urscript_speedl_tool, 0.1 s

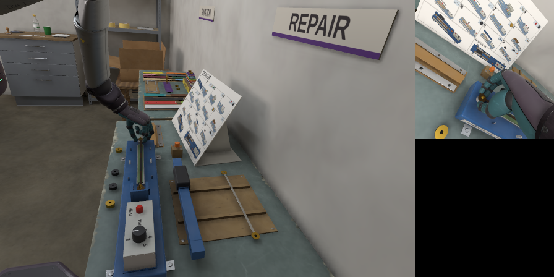R -213 434 815, 2 100 2, 97 -2 23, 16, tips 15 31 124, 24 63 126, 7 62 126, -10 40 64, -21 40 58. Base. Camera 511, 4 45 89, 100 -8 0

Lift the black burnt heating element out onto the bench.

speedl(in_tool([-0.007, -0.001, -0.031, -0.01, 0.09, 0.00]), a=5)
rq_move(224)
set_thumb([0.000, 0.000, 0.000])
set_index([0.000, 0.000, 0.000])
set_middle([0.000, 0.000, 0.000])
set_ring([0.000, 0.000, 0.000])
set_little([0.000, 0.000, 0.000])
set_base([0.000, 0.000, 0.00])
